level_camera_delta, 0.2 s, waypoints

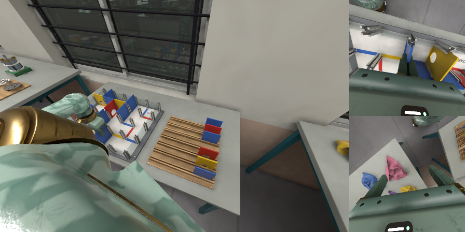R 530 132 -95, 0 100 0, -76 0 65, 110. L -381 516 350, -1 100 1, -94 -1 35, 3. Base. Head 41 48. Camera 593, 0 74 67, 100 0 0

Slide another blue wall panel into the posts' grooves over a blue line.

R500500500 L501502499500500499525 B500500500
